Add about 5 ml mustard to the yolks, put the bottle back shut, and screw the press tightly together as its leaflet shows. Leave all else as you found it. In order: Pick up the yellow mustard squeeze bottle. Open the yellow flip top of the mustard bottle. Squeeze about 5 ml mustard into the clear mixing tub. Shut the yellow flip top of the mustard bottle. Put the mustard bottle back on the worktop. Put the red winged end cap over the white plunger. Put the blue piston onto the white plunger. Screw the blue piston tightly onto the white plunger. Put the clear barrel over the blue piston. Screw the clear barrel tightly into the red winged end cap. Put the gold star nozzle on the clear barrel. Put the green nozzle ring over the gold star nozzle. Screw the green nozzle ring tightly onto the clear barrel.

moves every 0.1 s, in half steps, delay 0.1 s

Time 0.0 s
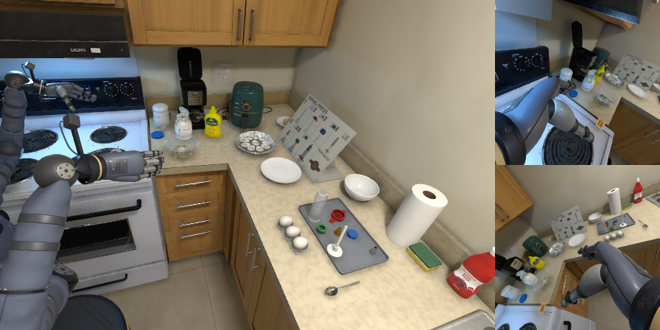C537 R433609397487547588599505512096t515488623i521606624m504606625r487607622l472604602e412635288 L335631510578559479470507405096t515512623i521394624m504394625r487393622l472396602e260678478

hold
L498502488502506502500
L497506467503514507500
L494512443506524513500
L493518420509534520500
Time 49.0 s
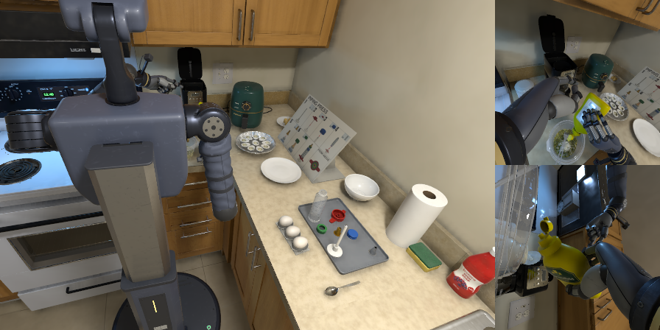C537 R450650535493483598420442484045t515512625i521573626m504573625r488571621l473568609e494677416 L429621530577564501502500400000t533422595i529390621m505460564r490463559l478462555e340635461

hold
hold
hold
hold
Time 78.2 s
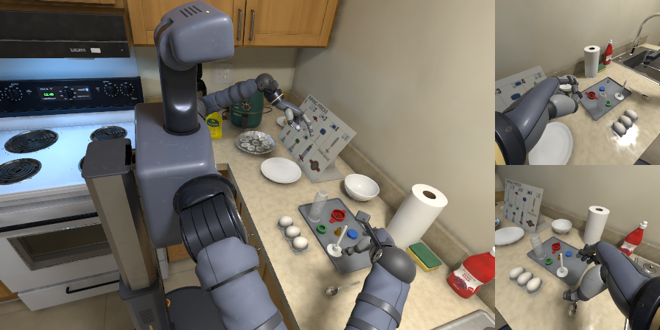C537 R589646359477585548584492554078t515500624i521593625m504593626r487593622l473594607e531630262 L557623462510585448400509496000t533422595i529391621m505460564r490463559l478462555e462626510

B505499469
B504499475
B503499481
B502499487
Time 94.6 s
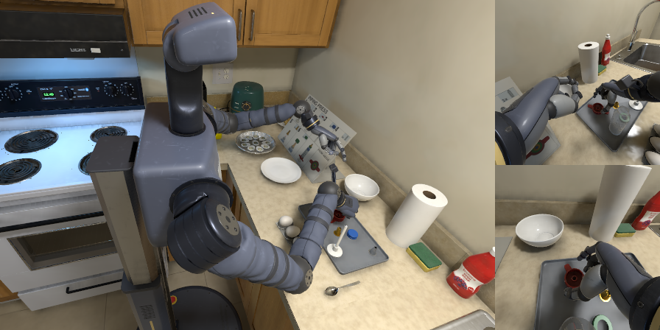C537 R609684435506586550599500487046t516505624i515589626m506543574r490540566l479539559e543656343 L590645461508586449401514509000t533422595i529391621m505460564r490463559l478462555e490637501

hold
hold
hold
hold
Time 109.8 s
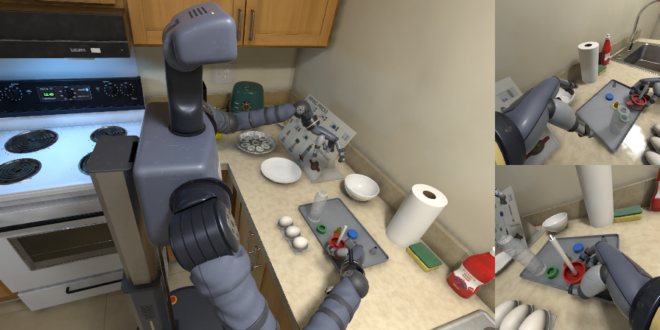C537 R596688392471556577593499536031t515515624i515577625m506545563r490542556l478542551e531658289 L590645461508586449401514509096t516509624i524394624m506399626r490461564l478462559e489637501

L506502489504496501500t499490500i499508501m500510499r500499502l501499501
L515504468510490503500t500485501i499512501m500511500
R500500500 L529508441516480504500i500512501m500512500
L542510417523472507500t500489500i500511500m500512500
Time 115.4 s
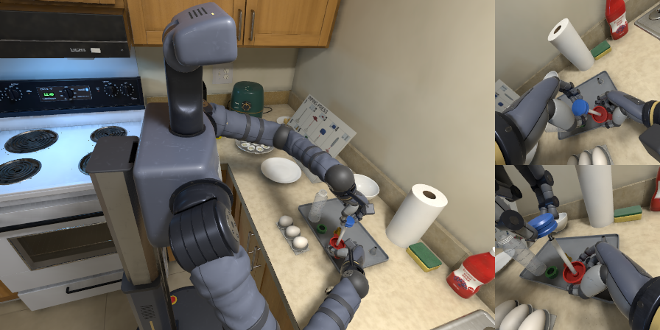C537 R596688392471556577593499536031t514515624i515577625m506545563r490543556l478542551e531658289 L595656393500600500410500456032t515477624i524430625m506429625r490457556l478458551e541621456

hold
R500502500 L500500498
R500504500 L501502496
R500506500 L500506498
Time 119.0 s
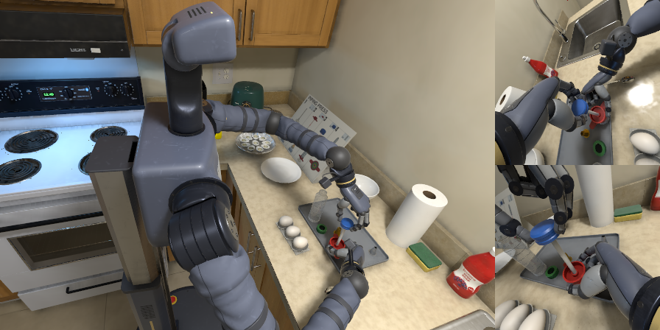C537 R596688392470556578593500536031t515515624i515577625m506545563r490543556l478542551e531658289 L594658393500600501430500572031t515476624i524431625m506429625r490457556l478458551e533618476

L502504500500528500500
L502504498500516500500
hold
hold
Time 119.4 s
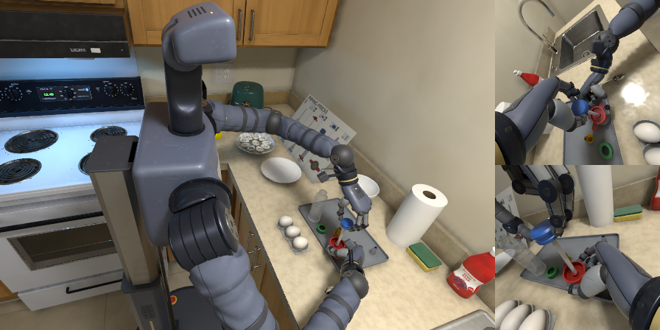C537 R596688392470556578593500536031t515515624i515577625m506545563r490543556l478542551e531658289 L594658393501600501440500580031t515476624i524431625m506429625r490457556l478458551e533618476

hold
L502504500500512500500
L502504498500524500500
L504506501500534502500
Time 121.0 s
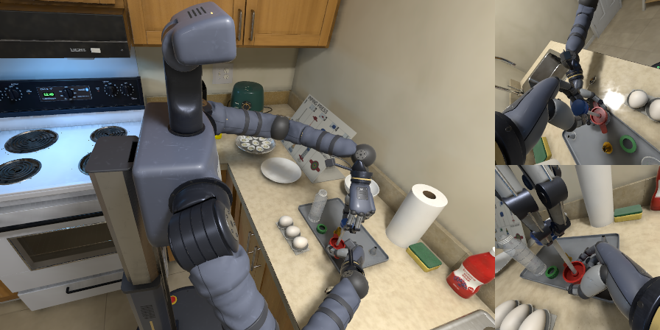C537 R596688392470556578593500536031t515516624i515578625m506545563r490543556l478542551e531658289 L594658393501600500507500600031t516476624i524431625m506429625r490457556l478458551e538617466

L502506500502550500500
L502506500500562502500
L502506500500560502500t501485496i499506499m500507498
L502504500500538500500t500495499i499502500m500502500
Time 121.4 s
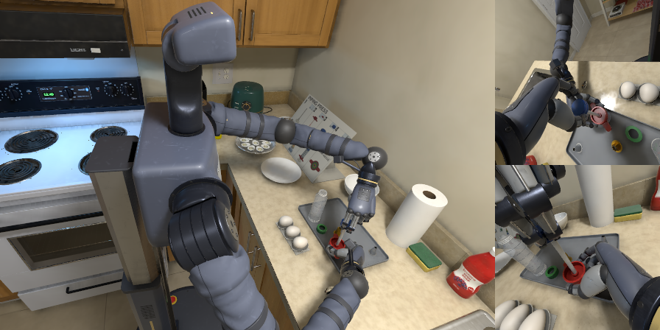C537 R596688392470556578593500536031t515516624i515578625m506545563r490543556l478542551e531658289 L594658393501600500546500589031t516476624i524431625m506429625r490457556l478458551e543615454

Lt500501500i500499500m500499500
L500502502t500502500i500498500m500498500
L500502502502496500500t500503500i500497500m500497500
L502502500500472500500t500504500i500496500m500496500
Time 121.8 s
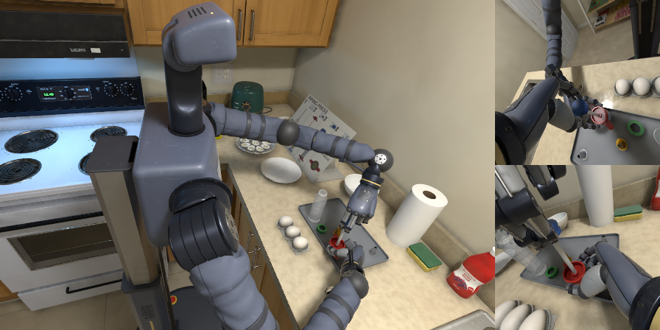C537 R596688392470556578593500536031t515515624i515577625m506545563r490543556l478542551e531658289 L594659393501600501550499587036t516479624i524428625m506427625r490457556l478458551e543614453

L502502500500444500500t500507500i500493500m500493500r500502504l501502502e479510562
L500500502500418500500t499506500m500495500r500501503l501503503
L500500502498404500500r500502507l500501504
L500500500496404499500l500501503
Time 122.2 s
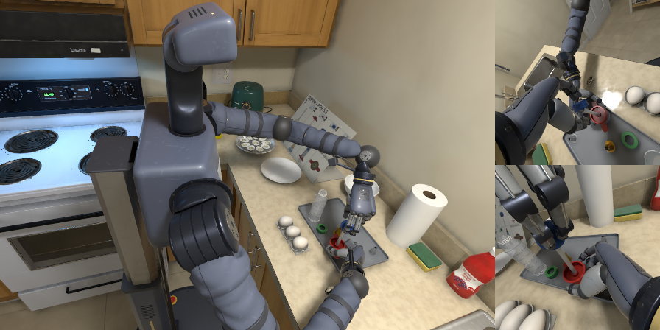C537 R596688392470556578593500536031t515515624i515577625m506545563r490543556l478542551e531658289 L595659393500600501496499600049t515485624i524421625m506421625r490459560l479461554e538617468

L500500500498408500500r500500504
L500500498498412500500r500500502l500500502e478500537
L500500498498414500500r500500502l500500502
L498500500498414500500r500500502
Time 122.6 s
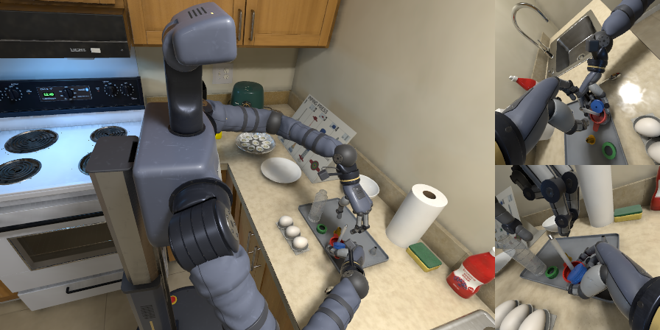C537 R596688392470556578593500536031t515515624i515578625m506545563r490543556l478542551e531658289 L594659393500600500434500575050t515486624i524421625m506421625r490459564l478461557e533617476

L500500498500410500500r500500502l501500502
L502500498500402500500
L502500498500396500500l501500502
L500500498500392500500t500499500i500501500m500501500
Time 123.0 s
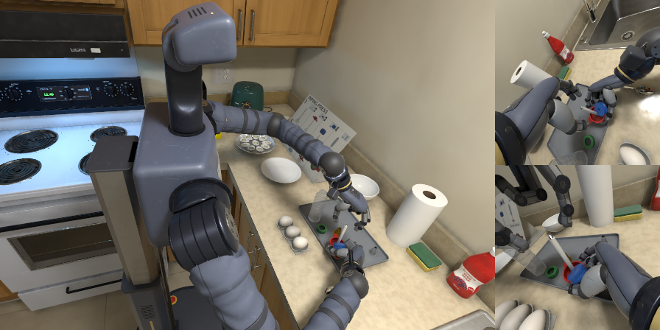C537 R596688392470556578593500536031t515515624i515577625m506545563r490543556l478542551e531658289 L594659393500600499401500513050t515486624i524421625m506421625r490459566l479461559e536620470

L500502498502402500500t500491500i500509500m500510500l500500501
L500502498502418500500t500488500i500512500m500512500
L500500500502446500500t500498500i499500500m500501500
L500500502502478502500t500493499i499502500m500502499r500500499l500500499
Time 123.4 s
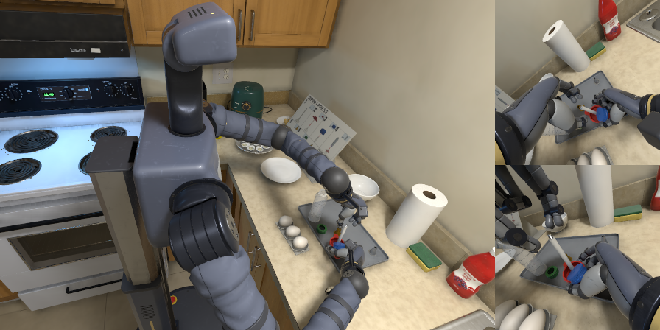C537 R596688392470555578593500536031t515515624i515577625m506545563r490543556l478542551e531658289 L594659392501600500411501454032t515477624i524430625m506430626r490459566l479461560e540623455

Lt500498500i500503500m500503500r500501500l501500500
L500502502i500505500m500505500l501500500
Lt500498500i500504500m500504500l500500501
Lt500493499i499503499m500503499r500500499l500500499
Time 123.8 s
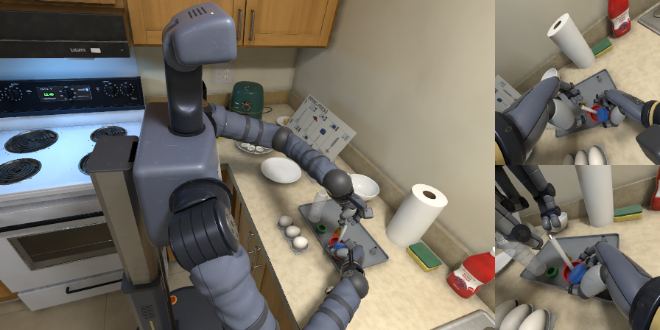C537 R596688392470556578593500536031t515515624i515577625m506545563r490543556l478542551e531658289 L594659393500600500412500453027t515475624i524432625m506432625r490460566l479461560e541623455

Lt500501500i500501500m500501500r500499500l499500500
L500502500500520500500t500495499i500503499m500503499r500499499l500500499e497492520
L502504500500544500500t500502501i501499501m500499501r500500501l500500501
L501502504500568500500t500497500i500501500m500501500r500500499l501500500
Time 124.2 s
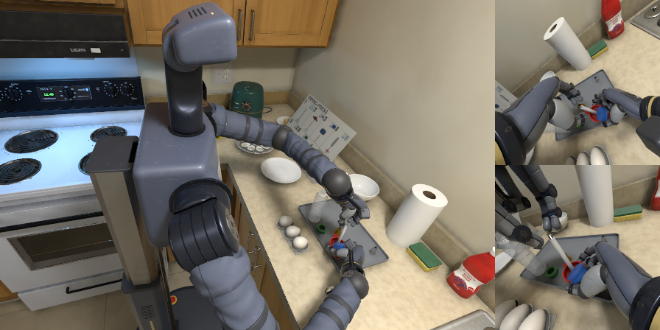C537 R596688392470555578593500536031t515515624i515578625m506545563r490543556l478542551e531658289 L595659392500600500405500467021t515471624i524435625m506435625r490460566l479461559e540622459

L499500504500588500500t500502501i500499501m500499501r500500501
L500500502500596500500m500499500e474484571
L500500500500598500500i500499500
L502500500498594500500
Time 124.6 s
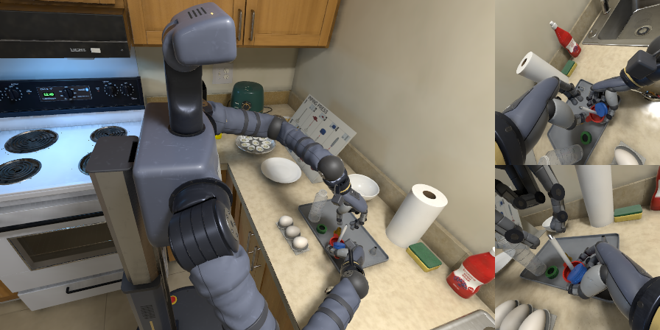C537 R596688392470556578593500536031t515515624i515577625m506545563r490543556l478542551e531659289 L594660393500600502407500536024t515472624i524434626m506433625r490460566l479461559e535619473

L502498500498588502500e488478531
L502498502498586502500
L502500502498584500500
L502500500498586500500
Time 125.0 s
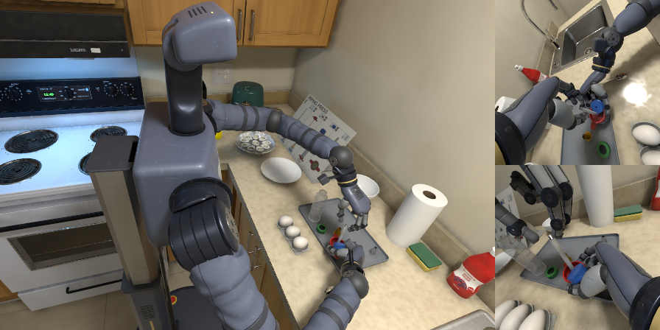C537 R596688392470556578593500536031t515515624i515577625m506545563r490543556l478542551e531658289 L594660393500600501448499585024t515473625i524433625m506433625r490460566l479461559e534616476

L502500498500590500500
L504500499500592500500
L502502500500594502500e537486428
L500500500500594500500
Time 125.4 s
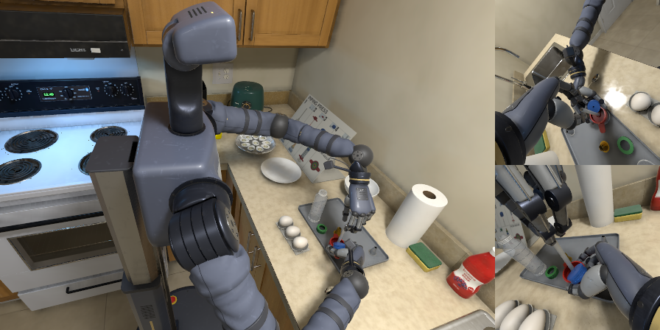C537 R596688392470556578593500536031t515515624i515577625m506545563r490543556l478542551e531658289 L595660393500600501514499599024t515473625i524433625m506433625r490460566l479461559e540615464

L502498500500580500500
L500500498500560500500t500505500i500496500m500496500
L500500500500534500500t500513500i500488500m500488500
L502498502i500488500
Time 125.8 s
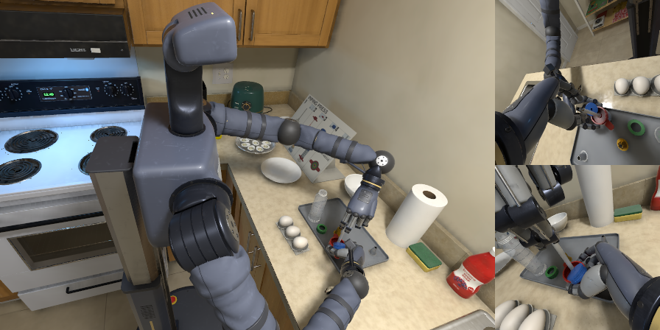C537 R596688392470555578593500536031t515515624i515578625m506545563r490543556l478542551e531658289 L595659392500600499557500582033t515477625i524429625m506429625r490460566l479461559e545612450

hold
L500500500502492500500
L500500500502468500500e488504541
L500500500500442498500
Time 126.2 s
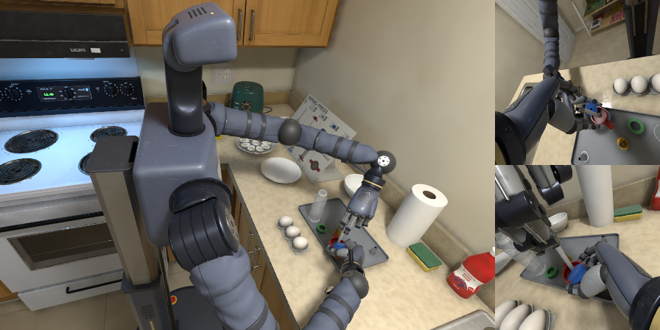C537 R596688392470555578593500536031t515515624i515577625m506545563r490543556l478542551e531658289 L595659392500600501548499588049t515485624i524421625m506421625r490460566l479461559e544613453

L499500504500416498500
L499500504498400500500e462508594
L500500502498402500500
L498500498498410500500
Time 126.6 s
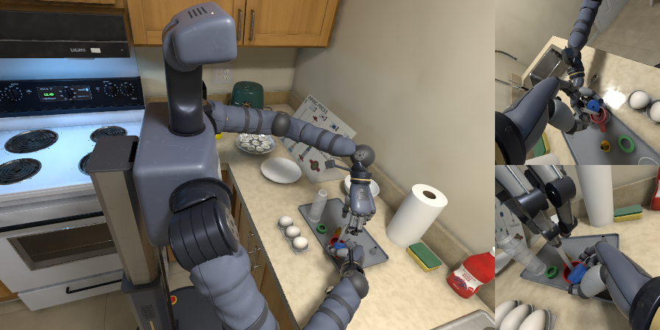C537 R596688392470556578593500536031t515515624i515577625m506545563r490543556l478542551e531658289 L595659393500600501482499598050t515486625i524421625m506421625r490460566l479461559e537614471

L498500498498416498500
L500498498498418498500e485510522
L500498500498418500500e489530505
L500502500498414500500
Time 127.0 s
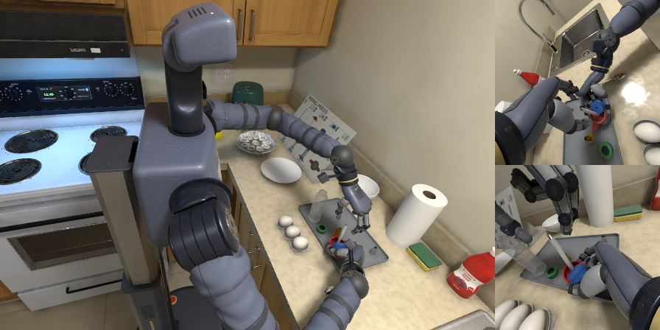C537 R596688392470556578593500536031t515515624i515578625m506545563r490543556l478542551e531658289 L594659393500600501428500569050t515486625i524421625m506421625r490460566l479461559e533616476

L500500498500408500500
L500500498500402500500
L502502498500394500500
L502500498500400500500t500490500i500508500m500509500e531510426
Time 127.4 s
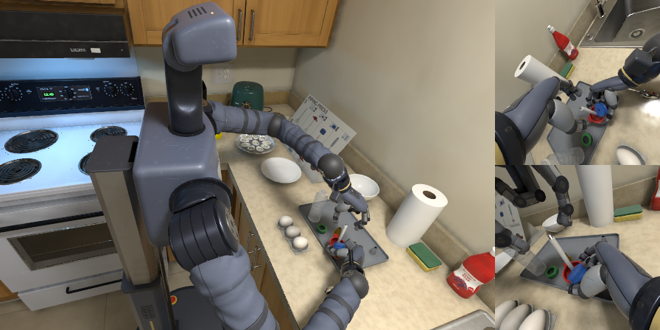C537 R596688392470556578593500536031t515516624i515578625m506545563r490543556l478542551e531658289 L594659393500600499400500503050t515486625i524421625m506421625r490460566l479461559e537619468

L500500498502418500500t500488500i500512500m500512500
L500502500502444500500t500492500i500509500m500508500
L498502500502474502500t500494499i500502500m500502499r500500499
L500500502t500498500i500503500m500502500
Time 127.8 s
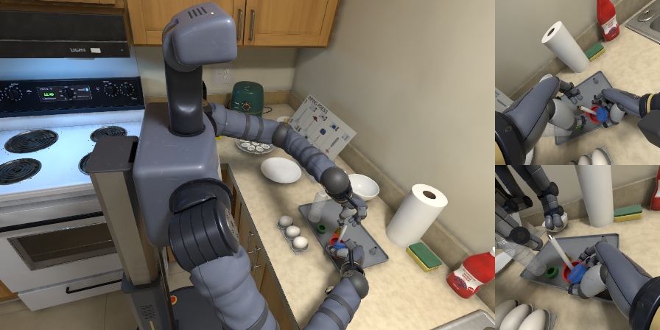C537 R596688392470555578593500536031t515515624i515578625m506545563r490543556l478542551e531658289 L595659392501600500408501461029t515475624i524431625m506431625r490460566l479461559e540621457

Lt500496499i500503499m500503499
Lt501490497i499507498m500507498r500500497l500500498
L500502500500508500500t500497500i500502500m500501500r499500500l500500501
L500504500500532500500t500493499i500503500m500502500r500500499l500500499e494490529
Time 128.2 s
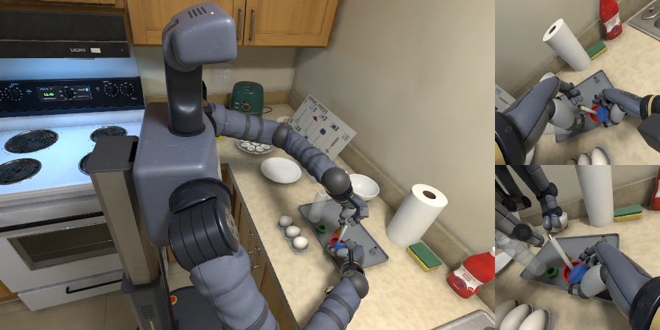C537 R596688392470555578593500536031t515516624i515578625m506545563r490543556l478542551e531658289 L595659392500600500406500466018t516468623i523435625m506435624r490460565l479461559e540620458

L500504502500560500500t499506501i500497501m500498501r500500502l500500501
L500502502500584500500t500505501i500498501
L500500502500600502500m500498501l500500501
L500500502500604500500
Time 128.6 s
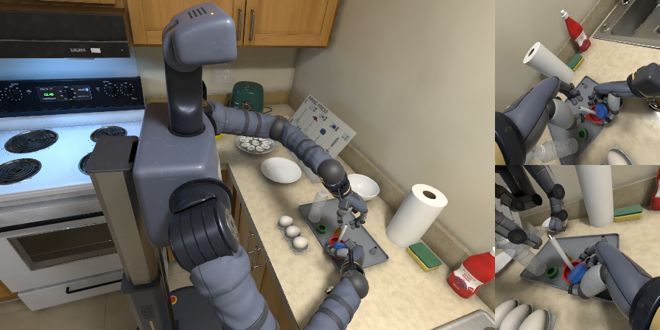C537 R596688392470556578593500536031t515515624i515577625m506545563r490543556l478542551e531659289 L594660393500600501402499520024t515473624i523433626m506434625r490460566l479461559e536618471

L502500502498602500500e484470544
L502498500498594500500
L504496501498586500500
L502500500498582500500
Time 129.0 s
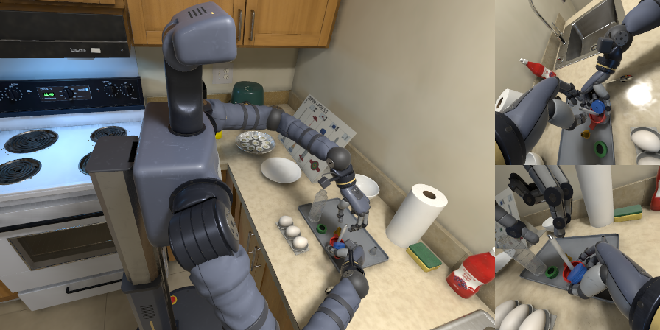C537 R596688392470556578593500536031t515515624i515577625m506545563r490543556l478542551e531658289 L594660393500600501440499580025t515473624i523433626m506433625r490460566l479461559e534614476

L502500500498584500500
L500502500500588500500
L502500500500594500500
L502500498500600500500e540482419
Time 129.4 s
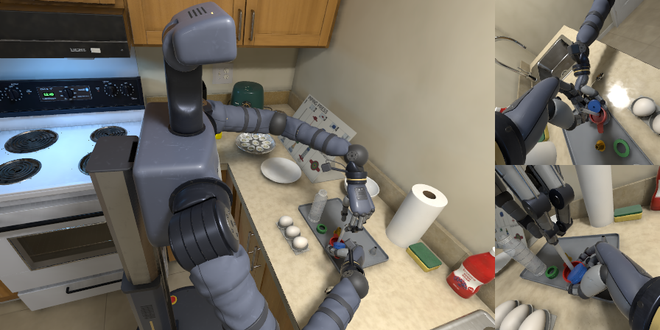C537 R596688392470556578593500536031t515515624i515577625m506545563r490543556l478542551e531658289 L595660393500600500502500600025t515473624i523433626m506433625r490460566l479461559e538616467

L502500498500590500500
L502498498500568500500t500504500i500497500m500496500
L500500500502538500500t500512500i500488500m500488500
L500498502502514500500m500488500
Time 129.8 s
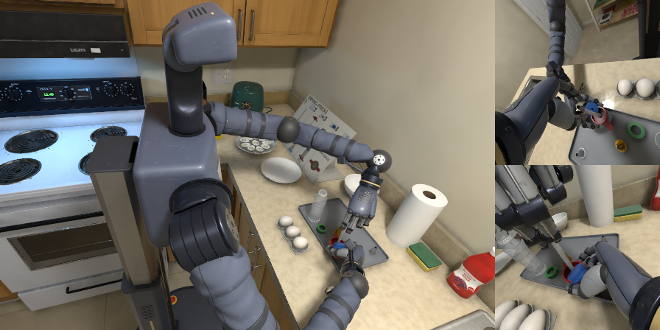C537 R596688392470555578593500536031t515515624i515578625m506545563r490543556l478542551e531658289 L595659392500600500550500586032t515477624i524430626m506429626r490460566l479461559e544612452

Lt500509500
L500498502500494500500
L500500500500470500500
L502502500500444500500
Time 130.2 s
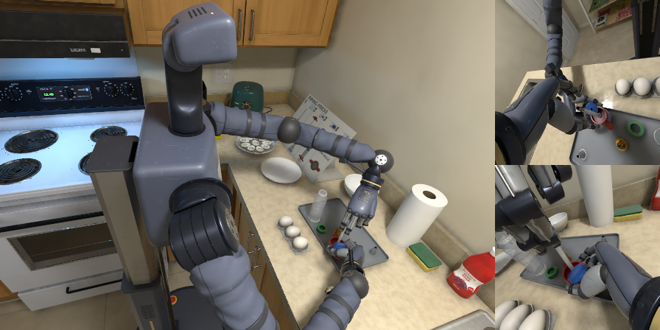C537 R596688392470555578593500536031t515515624i515577625m506545563r490543556l478542551e531658289 L595659393500600500543500590049t515486624i523421626m506421626r490460566l479461559e543613455

L500500502500420500500e470508583
L500498502500404498500
L498498502498406498500
L498500500498414500500
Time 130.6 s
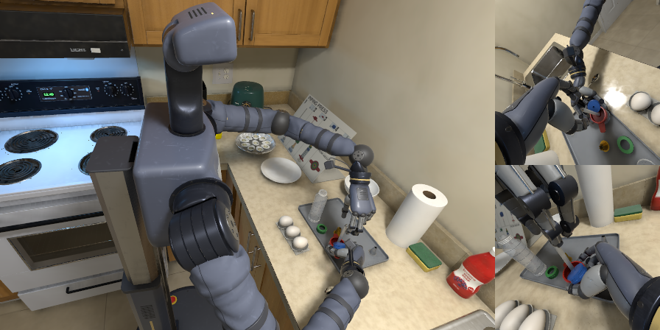C537 R596688392470556578593500536031t515516624i515578625m506545563r490543556l478542551e531658289 L595659393500600501471499596050t515486624i523421626m506421626r490460566l479461559e536613472

L500500498498418500500
L500500498498420500500e487508518
L500500498498420500500e494522501
L500500500500414500500
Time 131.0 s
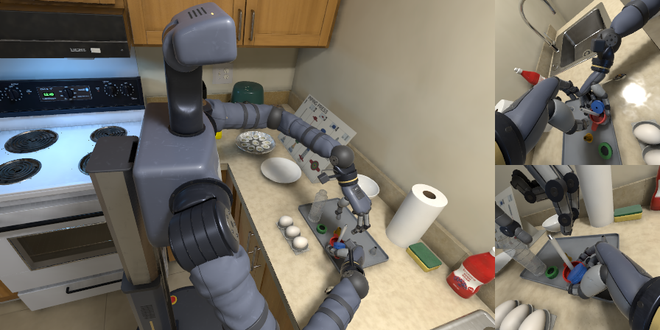C537 R596688392470556578593500536031t515515624i515577625m506545563r490543556l478542551e531658289 L595659393500600500427500568050t515486624i523421626m506421626r490460566l479461559e534614477

L500500500500408500500
L500502498500404500500
L500502498500398500500
L502500498502396500500t500493500i500507500m500506500
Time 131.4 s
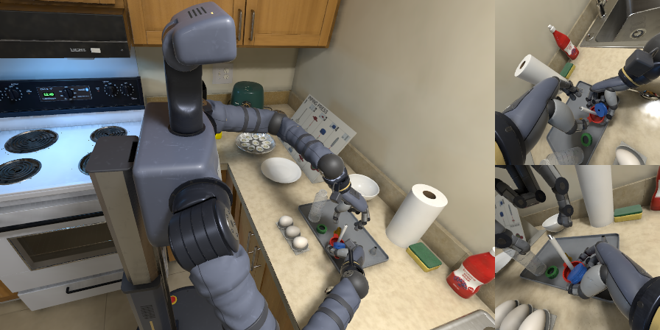C537 R596688392470556578593500536031t515515624i515577625m506545563r490543556l478542551e531658289 L594659393501600499400501503050t515486624i523421626m506421626r490460566l479461559e537617468

L502500498502410500500t500487500i500512500m500512500e529506423
L500502498502434500500t500498500i500503500m500503500
L500502502502466502500t500492499i500504499m500503499r500500499l500500499
L498502502502490502500t500497500i500503500m500504500r499500500l501500500
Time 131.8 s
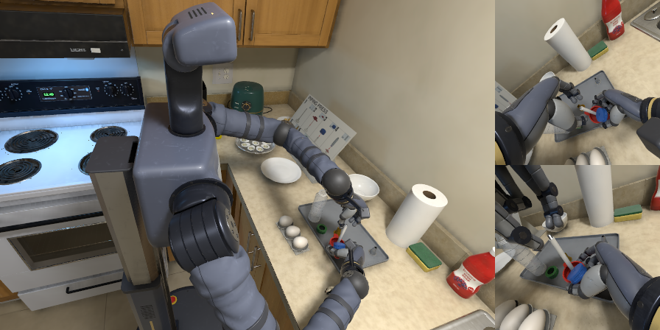C537 R596688392470555578593500536031t515516624i515578625m506545563r490543556l478542551e531658289 L595659392501600500411501455036t515479624i524428626m506427625r490460566l479461559e541618456

Lt500496500i500505500m500505500r499500500
L500500500t500498500m500505500r500500501l500500501
L502500500500504500500t500494499i500504499m500503499r500500499l500500499
L502500500500522500500t500499500i500501500m500501500r501500500l500500501
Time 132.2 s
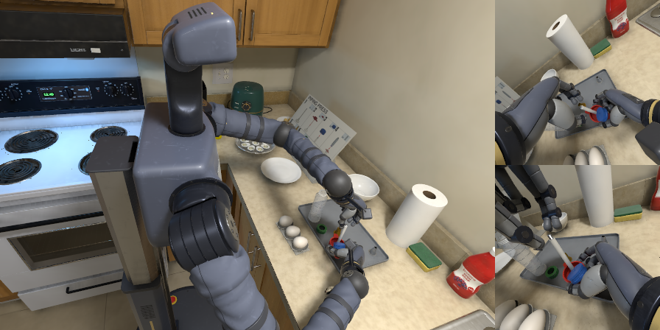C537 R596688392470556578593500536031t515515624i515578625m506545563r490543556l478542551e531658289 L595659392501600500411501455025t515473624i524433626m506433625r490460566l479461560e542618456

L500500502500546500500l501500500
L500500502500572502500
L500500502500590502500e473486573
L500500502500596500500
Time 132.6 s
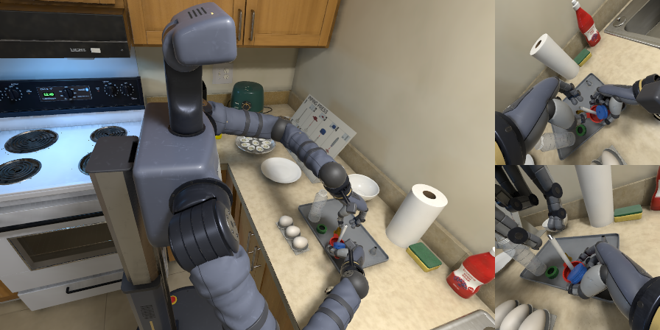C537 R596688392470556578593500536031t515515624i515577625m506545563r490543556l478542551e531658289 L595659392500600501400500504024t515473624i524434626m506433625r491460566l479461560e538617468

L500500502500596500500
L500500500498592500500e480484544
L502500500498586500500e490474527
L504500503498582500500
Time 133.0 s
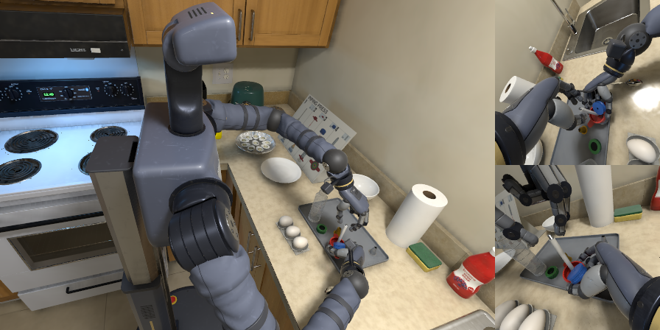C537 R596688392470556578593500536031t515515624i515577625m506545563r490543556l478542551e531658289 L594660393500600501425499567024t515473624i524434626m506433625r491460566l479461560e534613477

L504498503498580500500
L502500500498582502500
L502502498500586502500
L502500498500588500500
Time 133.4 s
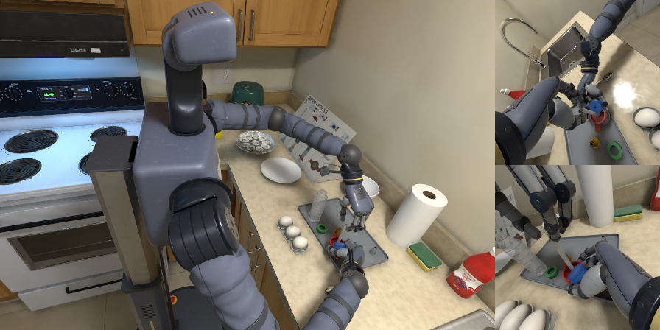C537 R596688392470556578593500536031t515515624i515577625m506545563r490543556l478542551e531658289 L595659393500600501479499598025t515473624i524434626m506433625r491460566l479461560e536614472

L500500500500592500500e534494430
L500500500500594500500
L502500500500582500500
L502500498500566500500t500503500i500496500m500497500
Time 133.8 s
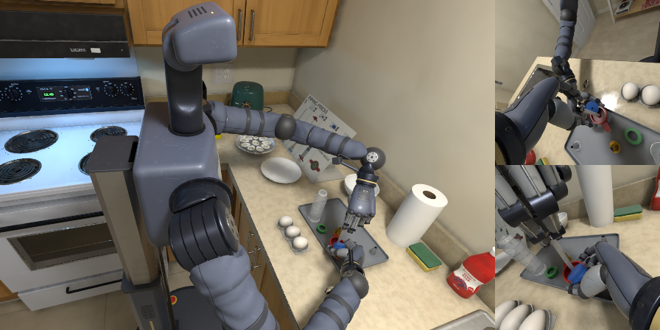C537 R596688392470556578593500536031t515515624i515577625m506545563r490543556l478542551e531658289 L595659393500600500544500590025t515473624i524434626m506433625r491460566l479461560e543612455

L500500500502540500500t500512500i500488500m500488500
Lt500512500i500488500m500488500
hold
L502500502500496498500
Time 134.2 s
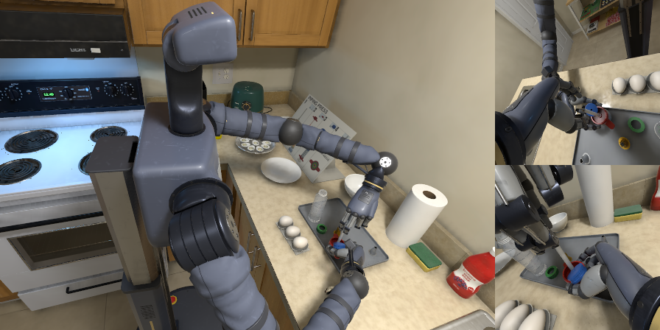C537 R596688392470556578593500536031t515515624i515577625m506545563r490543556l478542551e531658289 L595659393500600500559500581048t515485624i524422626m506421625r491460566l479461560e545611449

L502500500500474498500e493500535
L500502500500448500500
L500502502500420500500
L499500504498402500500e464508598
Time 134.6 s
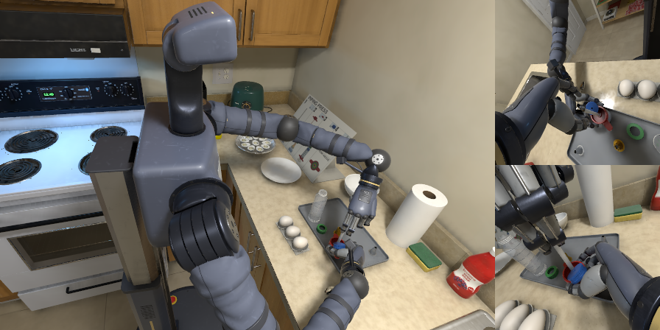C537 R596688392470555578593500536031t515515624i515577625m506545563r490543556l478542551e531658289 L595660393500600501525499597049t515486624i524421626m506421625r491460566l479461560e541613461

L498498502498404500500
L498498500498412500500
L500500498498416500500
L500500498498420500500
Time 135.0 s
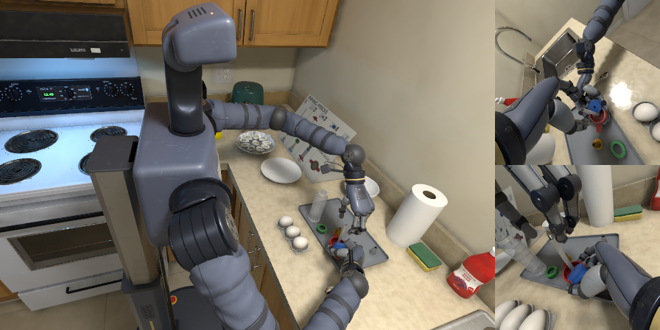C537 R596688392470556578593500536031t515515624i515577625m506545563r490543556l478542551e531658289 L595659393500600501451499587049t515486624i524421626m506421625r491460566l479461560e535610475

L498500498498422500500e488514514
L498500498500416500500e492562489
L502502500500406500500e498572469
L502502500500396500500
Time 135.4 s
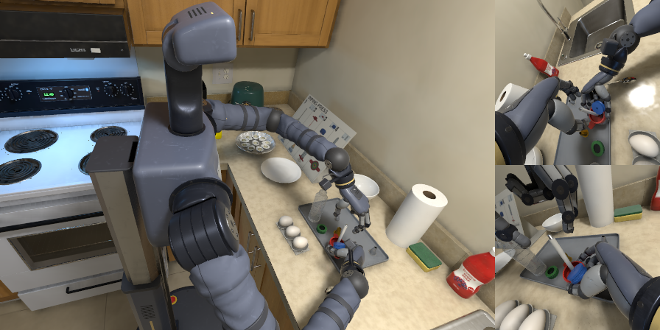C537 R596688392470556578593500536031t515515624i515577625m506545563r490543556l478542551e531658289 L594659393500600500412500548049t515486624i524421626m506421625r491460566l479461560e533619474

L502500498500392500500
L502498498502400500500t500492500i500508500m500508500
L500500500502416500500t500488500i500512500m500512500
L500502500502440500500t500497500i500502500m500501500
